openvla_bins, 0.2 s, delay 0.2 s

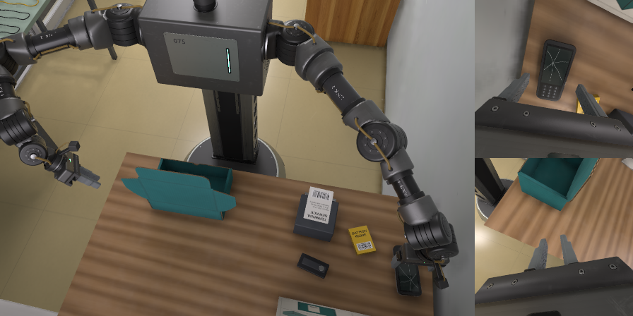R -448 74 1263, 64 47 61, 34 54 -77, 26. L 505 310 1154, 5 52 85, -99 -6 9, 92. Base. Camera 1239, -5 -52 -85

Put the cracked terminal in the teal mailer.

128 128 128 128 128 128 61 130 134 141 128 128 128 212 128 128 128
